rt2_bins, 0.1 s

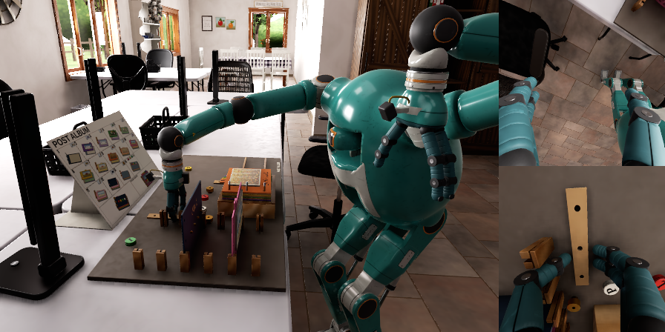R 660 -95 769, 0 1 -100, -41 -91 -1, 32, tips 0 -25 145, 12 24 146, -12 24 146. L 319 424 1053, 0 0 -100, 0 -100 0, 126, tips 0 75 145, 12 -74 147, -12 -74 147. Base. Camera 776 847 1275, -33 -88 -35, -94 35 1

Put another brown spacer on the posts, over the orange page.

0 128 128 128 128 128 128 191 128 128 128 128 128 128 128 128 128 128 128 128 128 128 128 0 128 128 128 128 128 128 128 128 128 128 128 128
